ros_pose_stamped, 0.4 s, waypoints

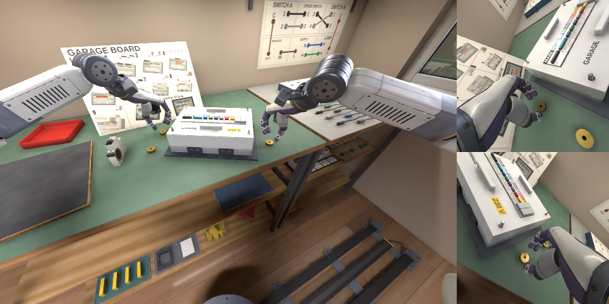R 548 -163 49, 0 0 -100, 90 43 0, 34, tips 15 23 124, 24 72 125, 7 73 125, -10 40 66, -21 39 60. L 630 228 49, 0 0 -100, -79 61 0, 34, tips 15 -23 124, 23 -72 125, 6 -72 126, -10 -41 66, -21 -39 59. Base. Head -2 41. Camera 134 -3 337, 75 -3 -66, -4 -100 0
right_pose: {position: {x: 0.5481, y: -0.1632, z: 0.0489}, orientation: {x: 0.532, y: 0.846, z: 0.002, w: 0.002}}
right_gripper: {position: 0.0344}
right_thumb: {thumb_x: 0.0152, thumb_y: 0.0228, thumb_z: 0.1240}
right_index: {index_x: 0.0237, index_y: 0.0718, index_z: 0.1252}
right_middle: {middle_x: 0.0066, middle_y: 0.0727, middle_z: 0.1247}
right_ring: {ring_x: -0.0096, ring_y: 0.0400, ring_z: 0.0659}
right_little: {little_x: -0.0214, little_y: 0.0390, little_z: 0.0596}
left_pose: {position: {x: 0.6295, y: 0.2283, z: 0.0489}, orientation: {x: -0.442, y: 0.897, z: 0.000, w: 0.001}}
left_gripper: {position: 0.0342}
left_thumb: {thumb_x: 0.0150, thumb_y: -0.0226, thumb_z: 0.1243}
left_index: {index_x: 0.0233, index_y: -0.0722, index_z: 0.1254}
left_middle: {middle_x: 0.0060, middle_y: -0.0715, middle_z: 0.1255}
left_ring: {ring_x: -0.0098, ring_y: -0.0406, ring_z: 0.0660}
left_little: {little_x: -0.0214, little_y: -0.0390, little_z: 0.0595}
base: {forward: 0.0000, left: 0.0000, turn_left: 0.000}
head: {pan: -0.036, tilt: 0.720}

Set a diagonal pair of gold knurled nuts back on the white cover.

right_pose: {position: {x: 0.5501, y: -0.1627, z: 0.0175}, orientation: {x: 0.536, y: 0.844, z: 0.001, w: 0.001}}
right_gripper: {position: 0.0349}
right_thumb: {thumb_x: 0.0152, thumb_y: 0.0218, thumb_z: 0.1240}
right_index: {index_x: 0.0237, index_y: 0.0721, index_z: 0.1254}
right_middle: {middle_x: 0.0066, middle_y: 0.0722, middle_z: 0.1249}
right_ring: {ring_x: -0.0096, ring_y: 0.0405, ring_z: 0.0663}
right_little: {little_x: -0.0208, little_y: 0.0394, little_z: 0.0593}
left_pose: {position: {x: 0.6297, y: 0.2285, z: 0.0173}, orientation: {x: -0.442, y: 0.897, z: -0.001, w: 0.001}}
left_gripper: {position: 0.0349}
left_thumb: {thumb_x: 0.0150, thumb_y: -0.0216, thumb_z: 0.1243}
left_index: {index_x: 0.0233, index_y: -0.0713, index_z: 0.1253}
left_middle: {middle_x: 0.0060, middle_y: -0.0725, middle_z: 0.1255}
left_ring: {ring_x: -0.0098, ring_y: -0.0406, ring_z: 0.0665}
left_little: {little_x: -0.0215, little_y: -0.0390, little_z: 0.0600}
